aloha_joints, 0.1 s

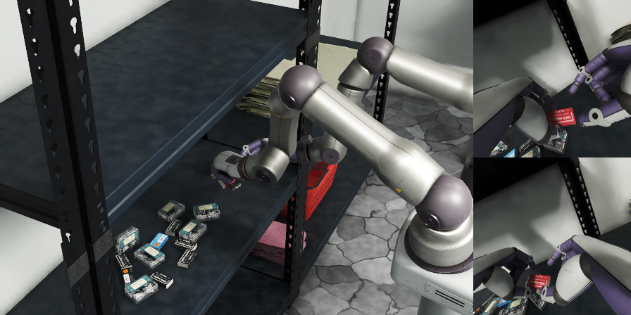R joints -17 75 104 -8 -64 47, 620 82 734, 32 84 -44, 95 -28 16, 22, tips 16 20 137, 25 82 138, 5 36 98, -11 30 88. L joints -5 59 106 11 -42 -17, 641 147 716, 34 -17 -93, -94 1 -34, 7, tips 17 -29 137, 24 -72 138, 5 -33 86, -11 -28 76. Camera -320 1315 1811, 52 -65 -56, -78 -62 0
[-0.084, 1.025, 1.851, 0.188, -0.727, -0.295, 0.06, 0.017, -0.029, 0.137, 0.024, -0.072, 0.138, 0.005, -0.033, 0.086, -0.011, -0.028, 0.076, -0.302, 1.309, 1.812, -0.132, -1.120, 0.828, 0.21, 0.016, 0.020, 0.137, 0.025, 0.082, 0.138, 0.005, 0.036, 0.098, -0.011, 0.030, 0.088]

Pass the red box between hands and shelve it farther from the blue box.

[-0.097, 1.028, 1.857, 0.189, -0.739, -0.303, 0.00, 0.018, -0.034, 0.136, 0.024, -0.067, 0.137, 0.005, -0.032, 0.087, -0.011, -0.028, 0.076, -0.317, 1.336, 1.827, -0.025, -1.196, 0.794, 0.21, 0.016, 0.021, 0.137, 0.025, 0.082, 0.138, 0.005, 0.037, 0.098, -0.011, 0.031, 0.088]
